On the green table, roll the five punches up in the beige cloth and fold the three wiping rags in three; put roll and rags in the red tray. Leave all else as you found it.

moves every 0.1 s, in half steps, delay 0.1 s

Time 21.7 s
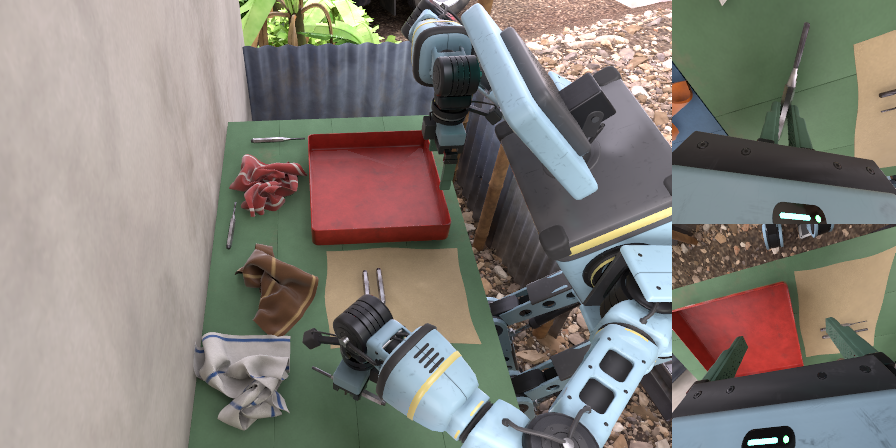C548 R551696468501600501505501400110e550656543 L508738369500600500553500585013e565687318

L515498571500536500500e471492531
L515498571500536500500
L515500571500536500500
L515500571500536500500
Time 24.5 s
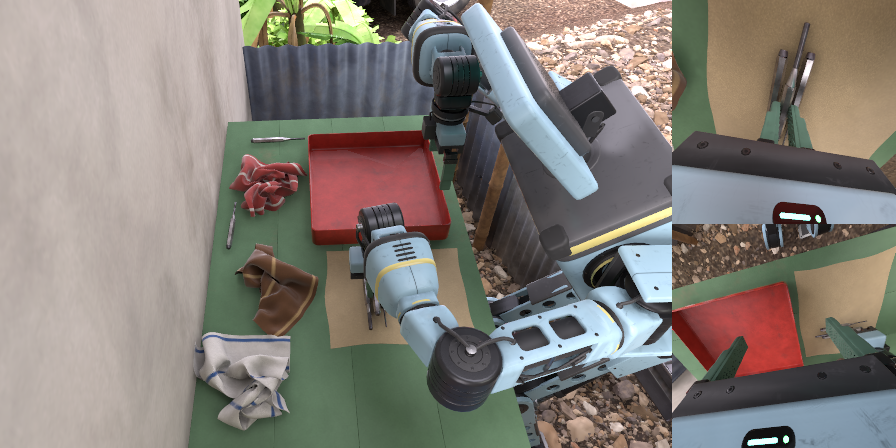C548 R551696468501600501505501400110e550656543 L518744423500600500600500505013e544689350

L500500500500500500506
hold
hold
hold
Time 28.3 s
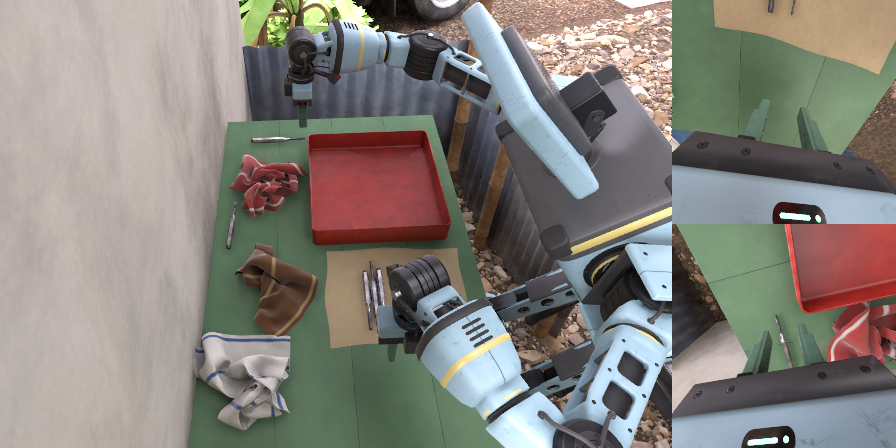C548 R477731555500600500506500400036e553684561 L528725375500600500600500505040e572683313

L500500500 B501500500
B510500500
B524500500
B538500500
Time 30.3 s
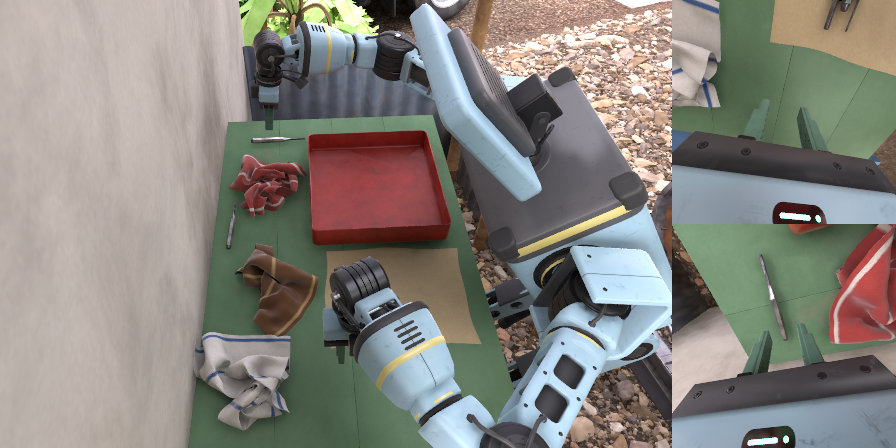C548 R454734555490600500506500400036e535686564 L506725374500600500600500505040e550683312

R494526508499500522500
R494526506497498516500
R496524504498498510500
R498526502500500506500
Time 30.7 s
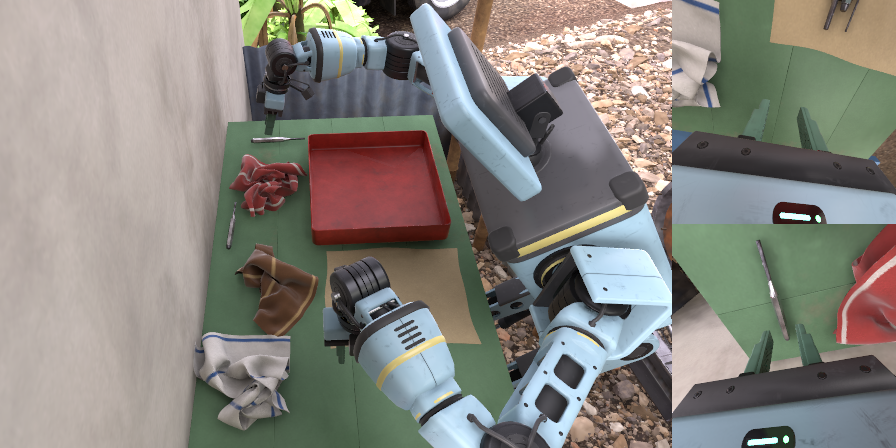C548 R453740556478597499507500400033e541690570 L506725374500600500600500505040e550683312

R498524500500500506500
R498526500
R498522502500500502500
R498518502
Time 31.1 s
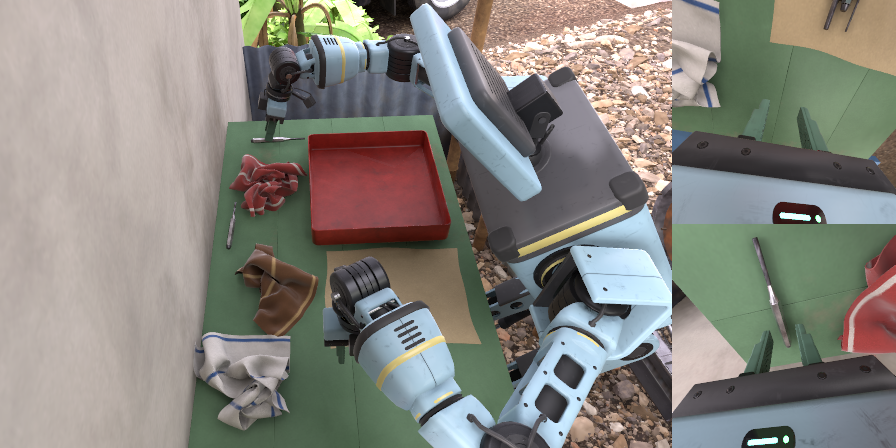C548 R452745556475597499507500400033e542692570 L506725374500600500600500505040e550683312

hold
R500502500
hold
hold
R500504500500500502497
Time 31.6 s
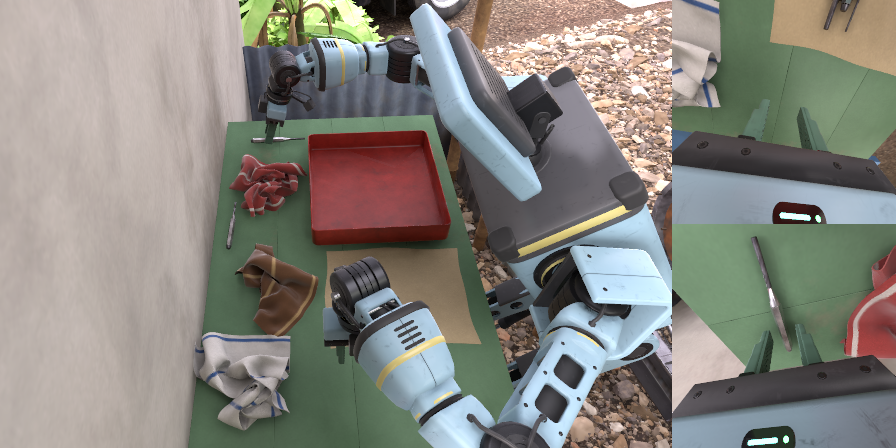C548 R452746556475597499507500400033e542692570 L506725374500600500600500505040e550683312

R500508500500500502495
R500510500
R500510500
hold
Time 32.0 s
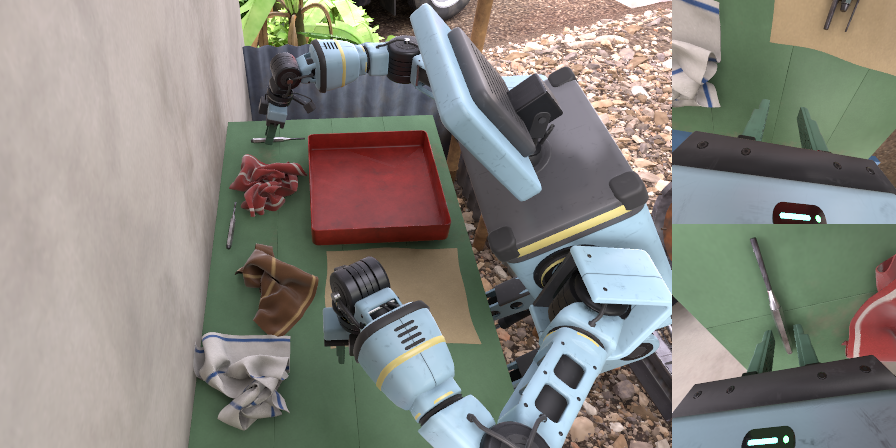C548 R452748556474597499507500400028e542693571 L506725374500600500600500505040e550683312

hold
hold
R500500500500500500472
hold
hold
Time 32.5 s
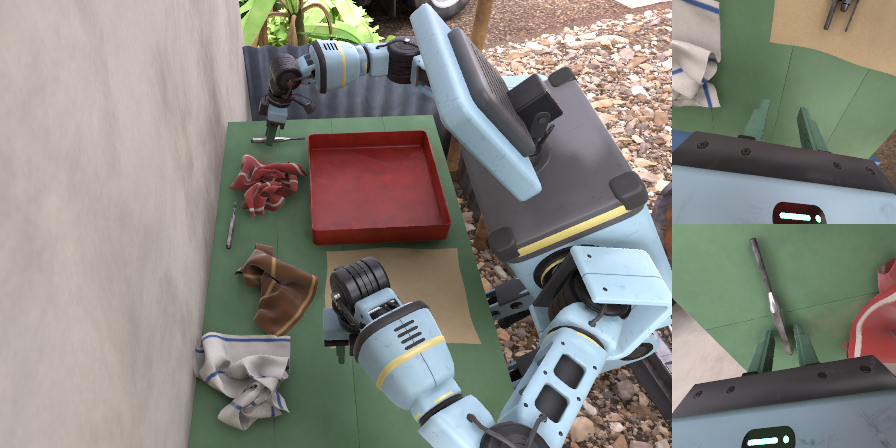C548 R452749556474597499507500400017e543693571 L506725374500600500600500505040e550683312

hold
hold
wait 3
R502484498500502500500
R504464498
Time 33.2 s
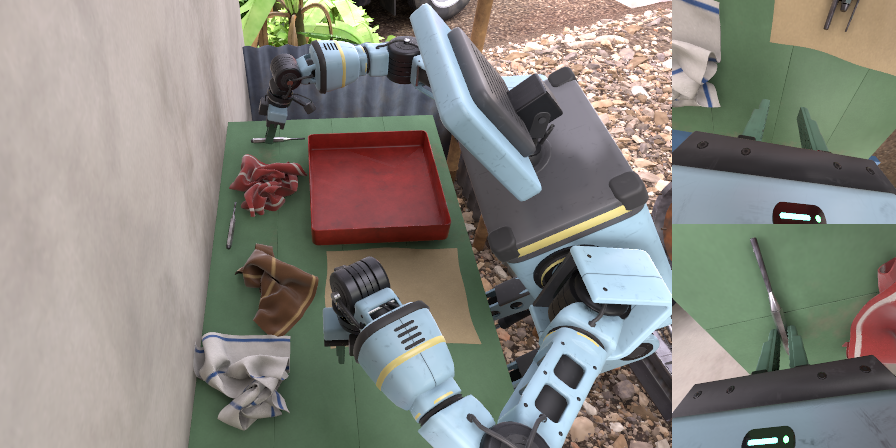C548 R453748556474597499506500400013e543693571 L506725374500600500600500505040e550683312

R506446498500504500500
R508438496
R510440496500506498500
R512448495500508498500
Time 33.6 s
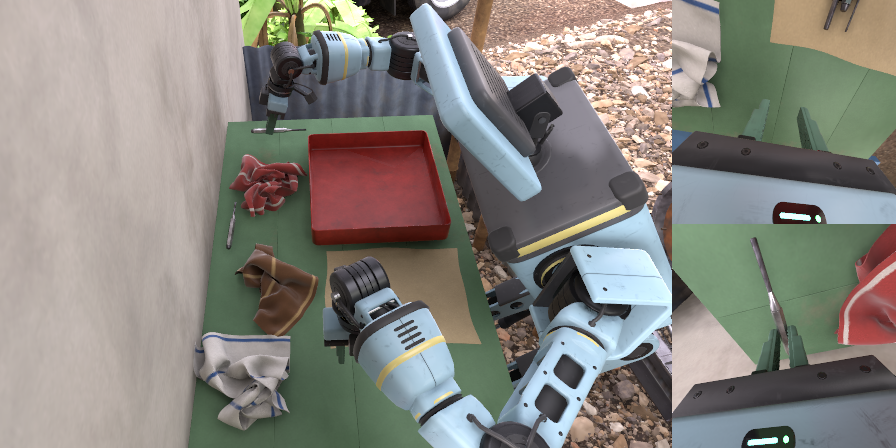C548 R454737556474597499504500400013e543689571 L506725374500600500600500505040e550683312

R519454485500510500500
R529460475500514500500
R542462462498518500500e517480513
R550464448498524500500
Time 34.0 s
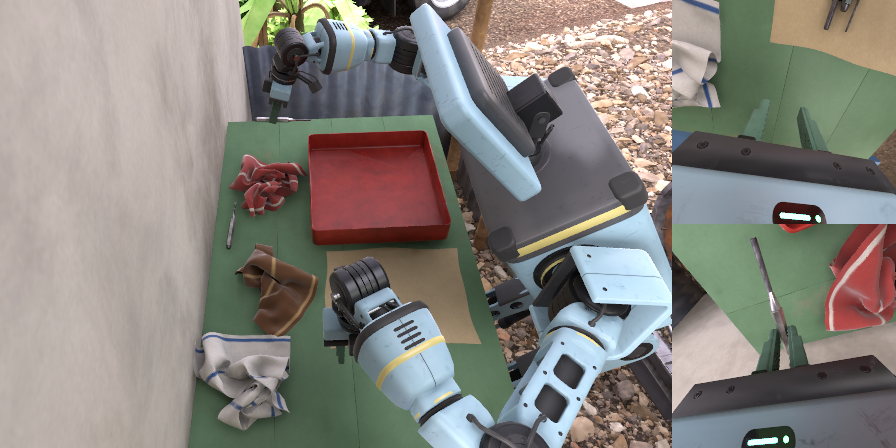C548 R459727552474597502494501400013e546686573 L506725374500600500600500505040e550683312

R559468439500528498500
R561474433500528498500
R557480428498528498500
R553488430498530498500
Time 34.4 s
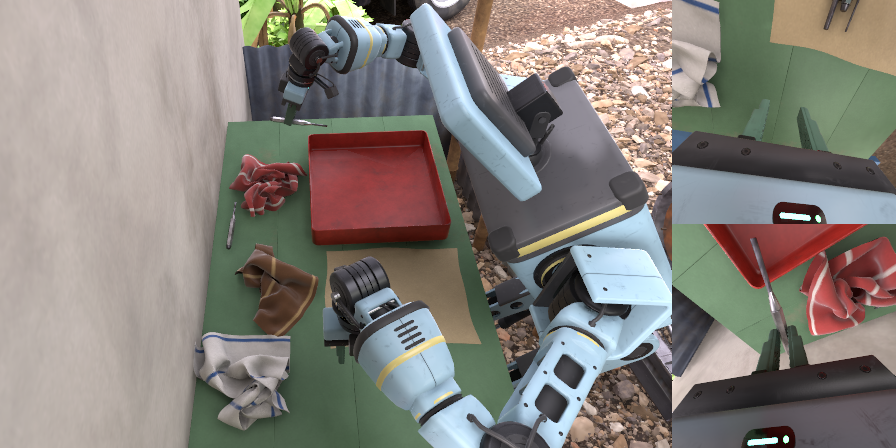C548 R471720538475596508473501404013e548683574 L506725374500600500600500505040e550683312

R547496430498530498500
R541500428498528498500
R539502426500528498500
R539502424500528498500e465486472
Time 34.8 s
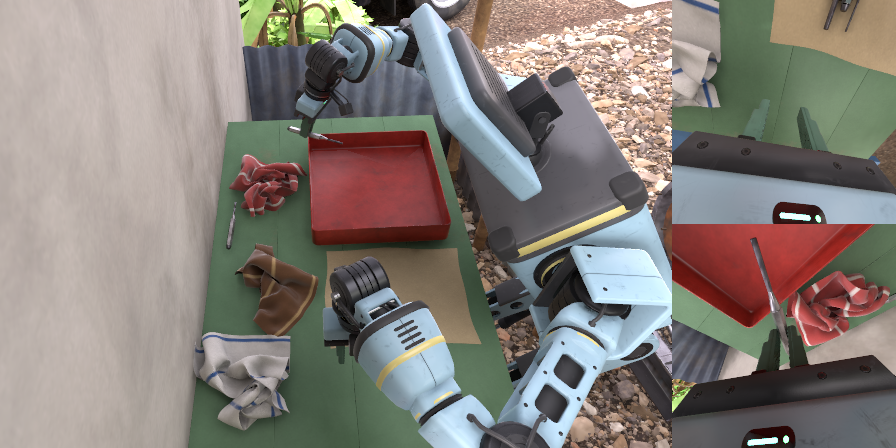C548 R481719523477597512453500412013e543682571 L506725374500600500600500505040e550683312

R538502420498530500500e460478462
R538502418498532500500
R538502416500532498500
R536500414500532498500e453464442
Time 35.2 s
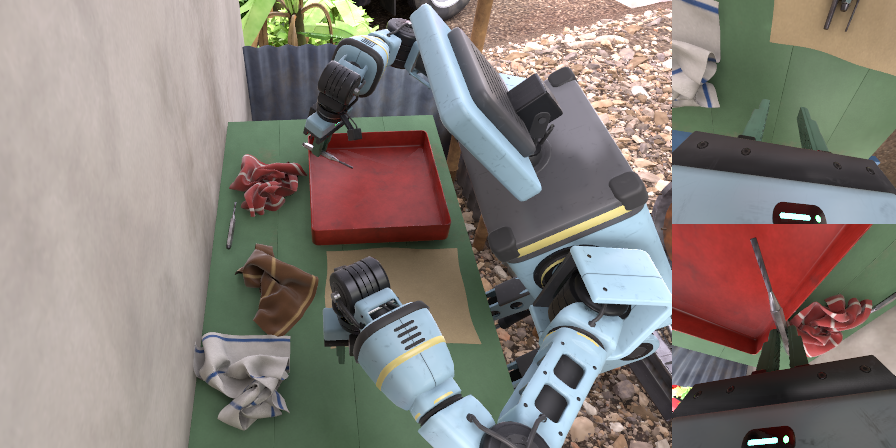C548 R490719505481597517434500425013e534678561 L506725374500600500600500505040e550683312

R536502414498532500500e457462438
R536502414498532500500e459460430
R534504413500530498500e461458424
R530502413500530500500e463466422
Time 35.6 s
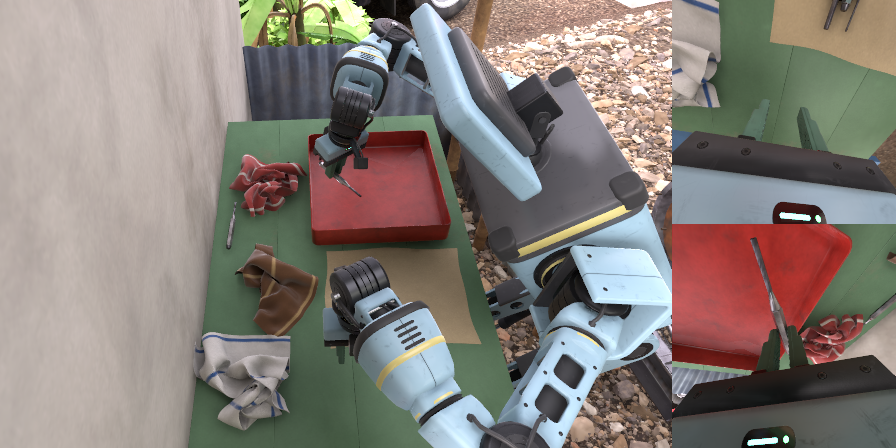C548 R498720486486597522418500443013e525668546 L506725374500600500600500505040e550683312

R530502415498528500500e465482422
R530504417498528500500e470486421
R528504419498526500500e474490421
R523504423500522500500e479490425
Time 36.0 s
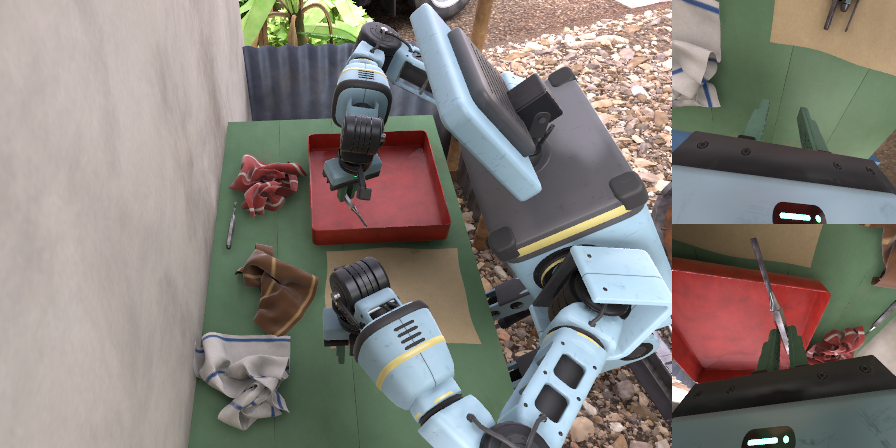C548 R504721467490597524407500462013e518665528 L506725374500600500600500505040e550683312

R523504425500520500500
R523506429500520500500
R521512431498518500500
R517520433498516500500
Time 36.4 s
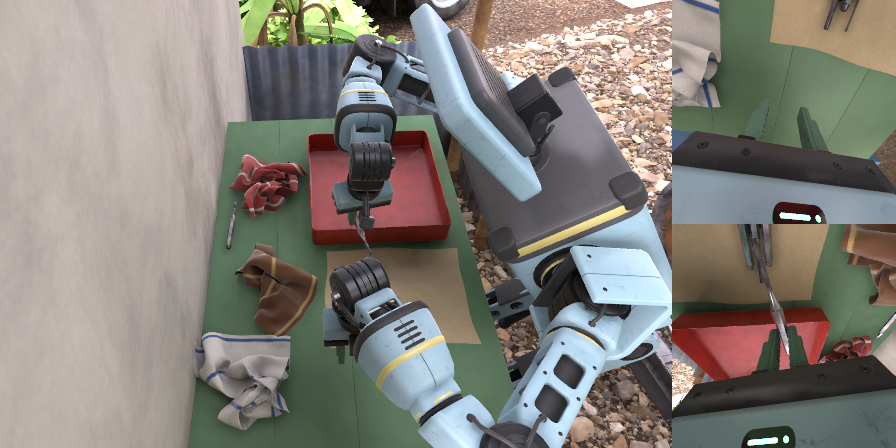C548 R510722451494596526403500477013e515664512 L506725374500600500600500505040e550683312

R517532435500514500500
R517542435500512500500
R515546439498512500500
R513546445498512500500
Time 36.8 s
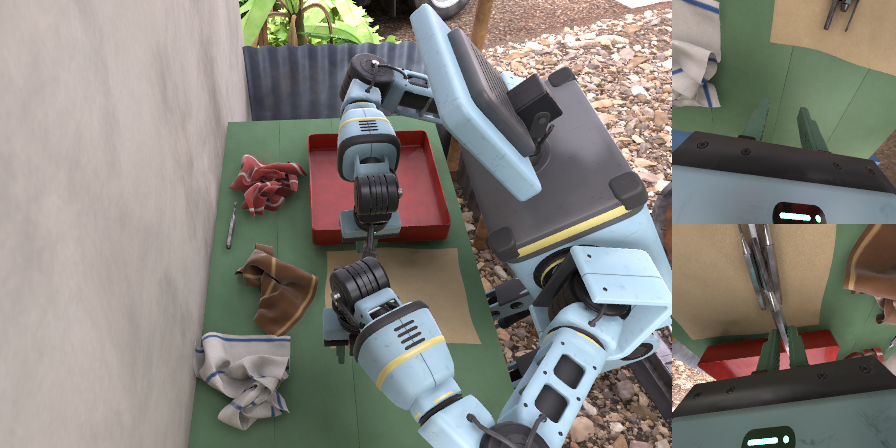C548 R513729436497596526401500488013e513669497 L506725374500600500600500505040e550683312

R510540452500510500500
R510532460500506500500
R505516478
hold
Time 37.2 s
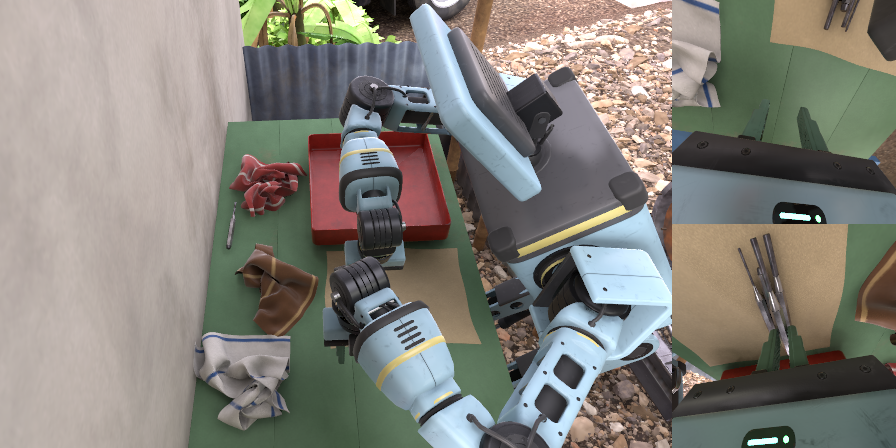C548 R516738427499597526400501494013e513673488 L506725374500600500600500505040e550683312

R500500500
hold
hold
R500508500e502494500
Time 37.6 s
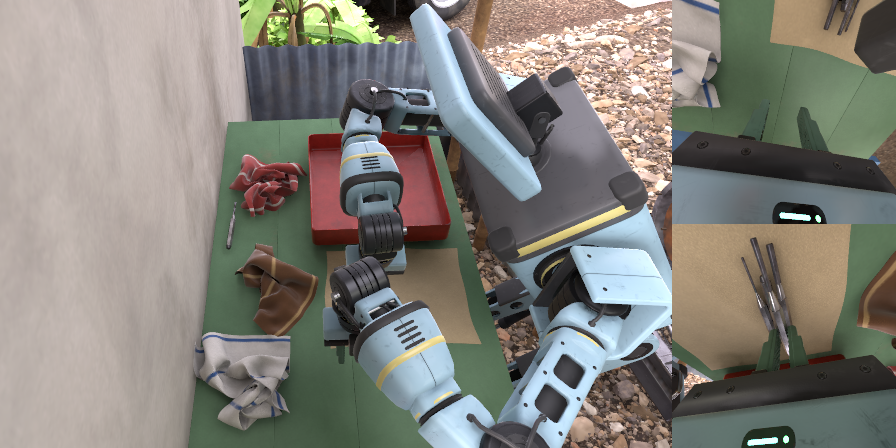C548 R516738426499597526400500494013e513673488 L506725374500600500600500505040e550683312

R500516500e500502496
R500522500
R500526500
R500526500
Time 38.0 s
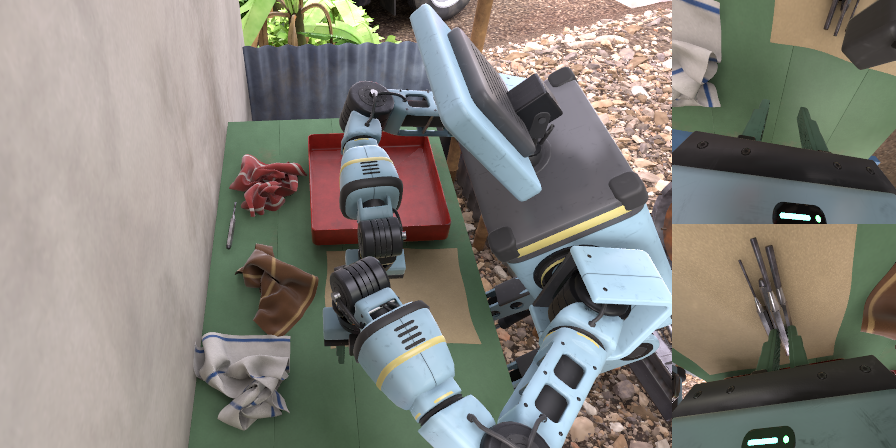C548 R516743426499597526400500494013e513675488 L506725374500600500600500505040e550683312

R500520500
R500510500
hold
hold
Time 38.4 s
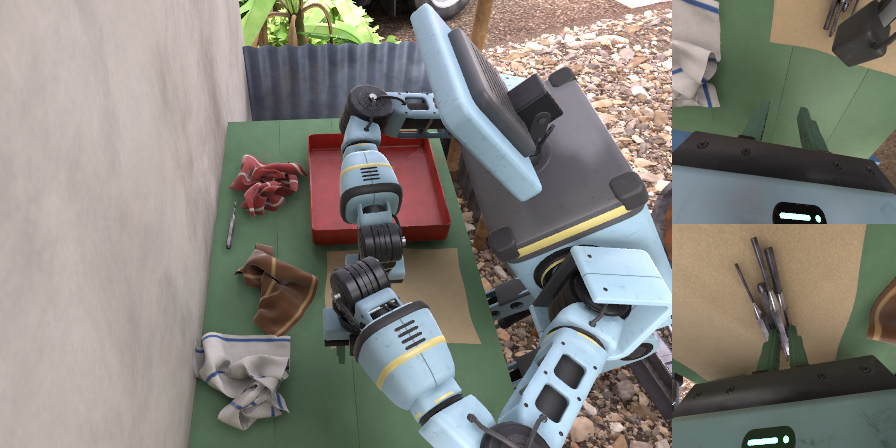C548 R516744426499597526400500494013e513676488 L506725374500600500600500505040e550683312

hold
R500506502500502500508
hold
R500506500500500500510
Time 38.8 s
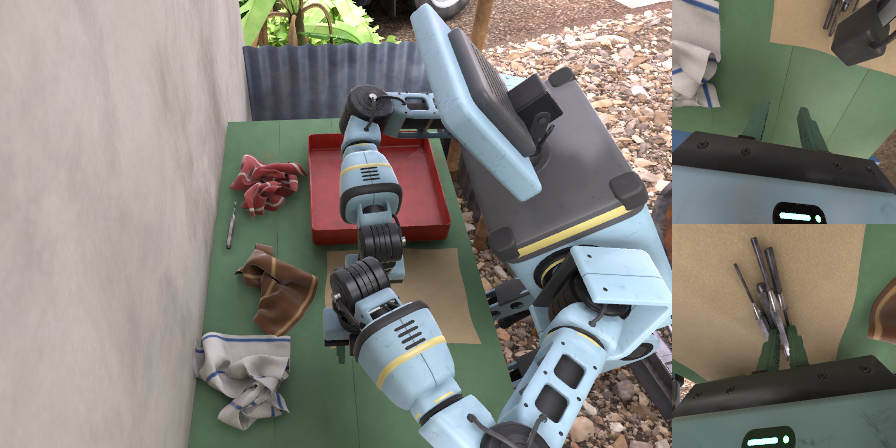C548 R516745426499597526400500495014e513676488 L506725374500600500600500505040e550683312

R500504500500500500508
hold
hold
hold
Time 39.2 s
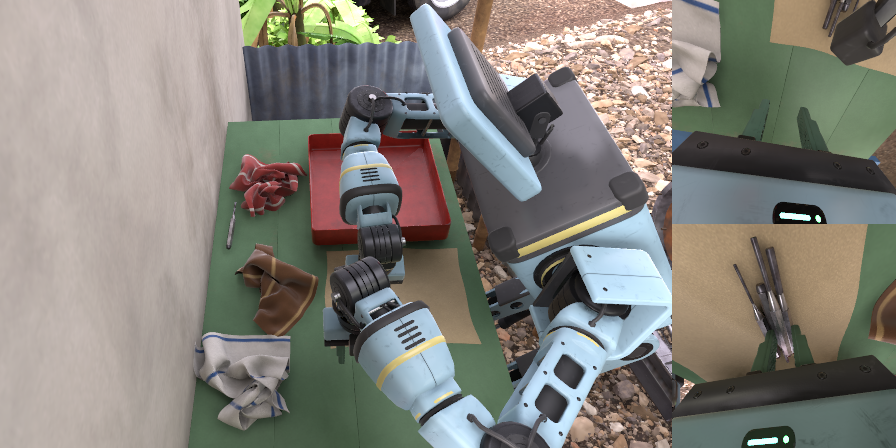C548 R516745426499597526400500495022e513676488 L506725374500600500600500505040e550683312

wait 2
R500490500
R500480502
R500470502
R498466502500498500503
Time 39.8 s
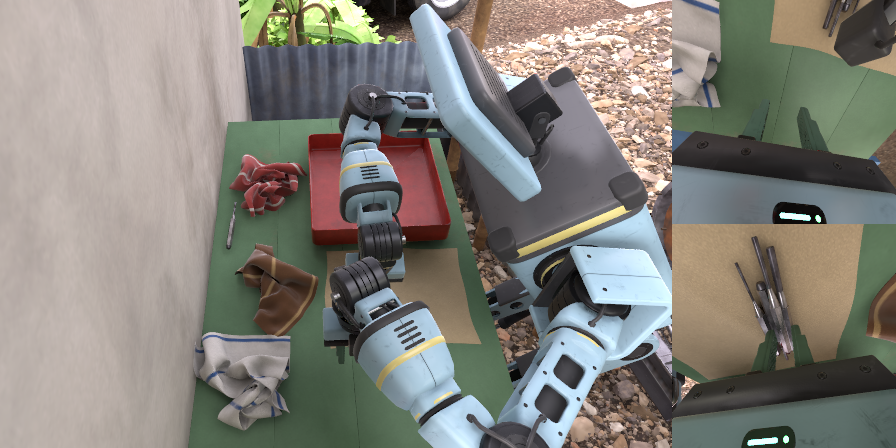C548 R516742427499597526400500495022e513674488 L506725374500600500600500505040e550683312

R498466502
R498468502500500500503
R490474510498502500500
R479476519496502500507
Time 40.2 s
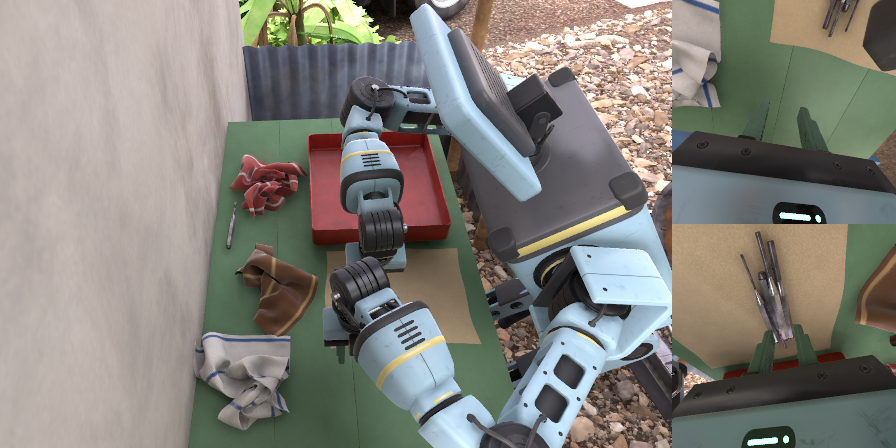C548 R515735427499597526400500494028e514671490 L506725374500600500600500505040e550683312

R465478532494500500500
R452478544492502500508
R440480553490502500500
R433480559488502499509
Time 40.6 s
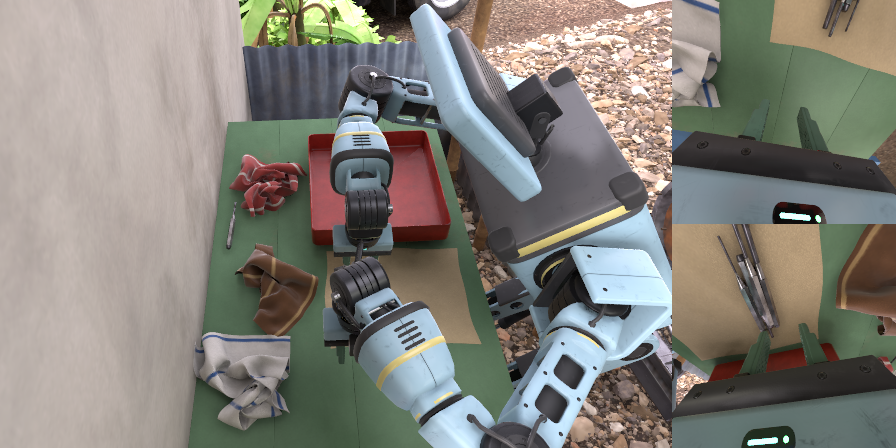C548 R506730435499598521400500496043e513670503 L506725374500600500600500505040e550683312

R427484561488502499500e503500572
R425486559488502501509e505502564
R427490557490502502500e506506554
R430494551492502500509e506508544
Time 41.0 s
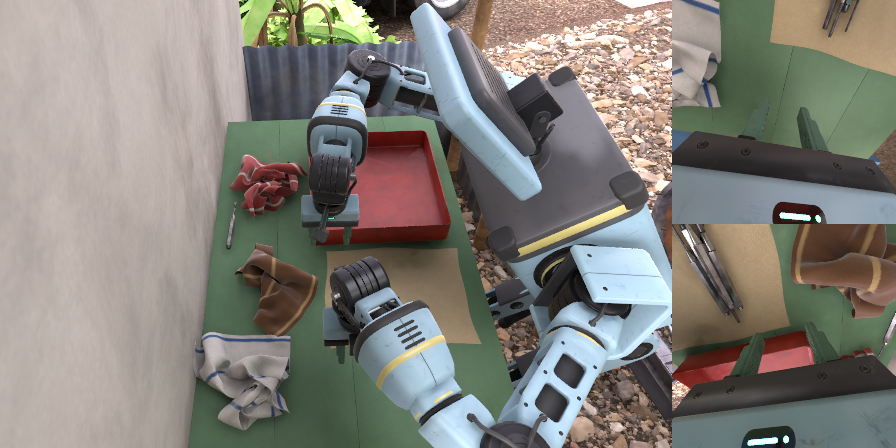C548 R490727448499599511400500497061e513671517 L506725374500600500600500505040e550683312

R430498545492502500500
R430506541494500502510
R428514539496500502500
R426518537496500500511
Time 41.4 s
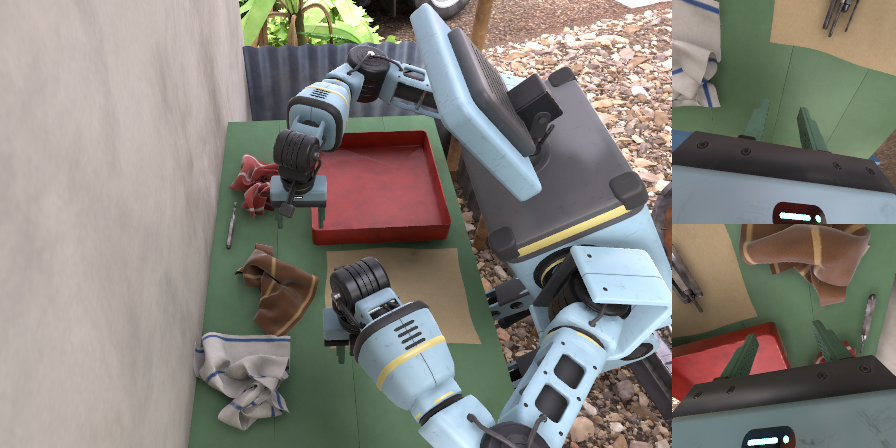C548 R475728458500600506400500498080e513674522 L506725374500600500600500505040e550683312

R424520537494502500500
R424522535494502502509
R429522531496500502500
R437522527496500502506
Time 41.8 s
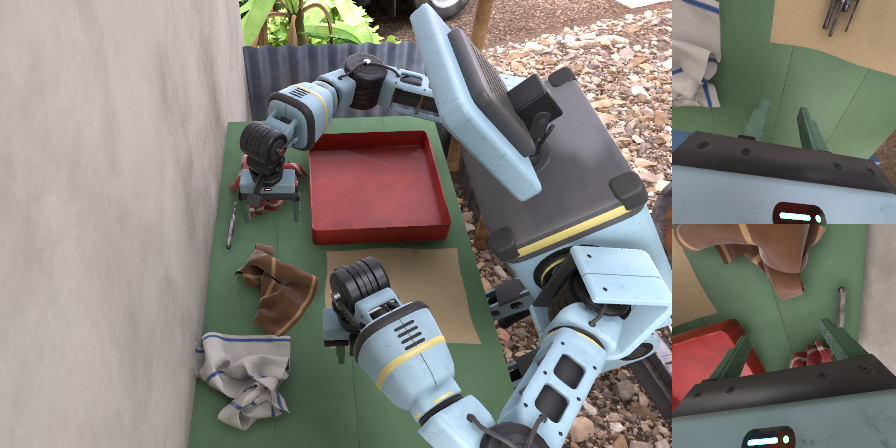C548 R458732466500600502400500499100e512679519 L506725374500600500600500505040e550683312

R445520526
R457516520498500502500
R475508511
R492502502
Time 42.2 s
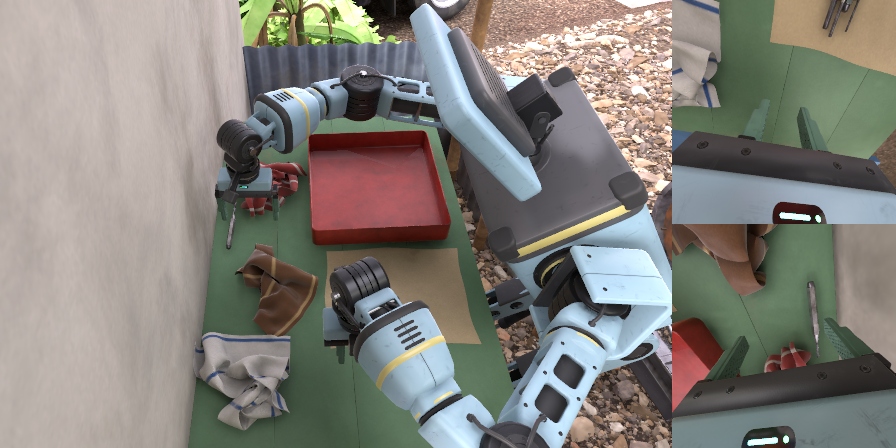C548 R448737471500600500400500499106e511682515 L506725374500600500600500505040e550683312

hold
hold
R498508500
R496518500500500500497
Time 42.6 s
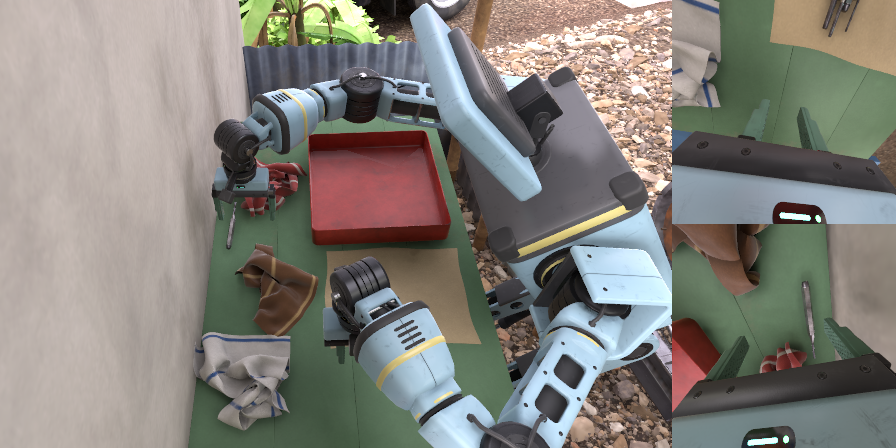C548 R447737471500600500400500499106e511682515 L506725374500600500600500505040e550683312

R496528500
R494532500
R494534498
R494534498500500500497
